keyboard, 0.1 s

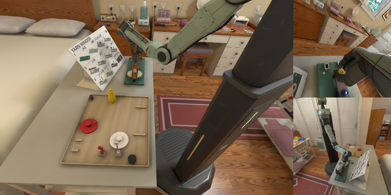R -55 548 1043, -1 100 0, 69 0 73, 18, tips 17 37 148, 31 72 149, 9 76 149, -13 52 68. Base. Camera 630, 4 70 71, 100 -5 0

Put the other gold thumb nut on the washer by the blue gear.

> w1 e8 x13 thumb -2 -11 3 index 1 5 2 middle 0 6 3
